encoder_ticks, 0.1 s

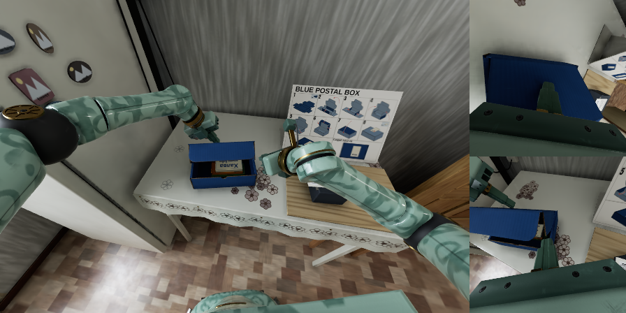R joints 39 39 -45 133 53 -100 74, 489 -139 939, 69 22 -69, 32 -95 1, 0. L joints 96 13 -107 57 133 -61 46, 626 17 897, 10 -45 -89, -11 -89 44, 0. Torso joints 302. Base. Head -6 49. Camera 158 -8 1335, 66 -6 -75, -10 -100 0
2494,2491,1536,3559,2646,910,2885,0,3141,2191,828,2696,3562,1357,2576,0,302,0,0,2048,1984,2603

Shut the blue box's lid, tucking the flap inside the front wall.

2581,2386,1497,3514,2781,760,2945,0,3140,2190,829,2695,3563,1357,2575,0,302,0,0,2048,1985,2603
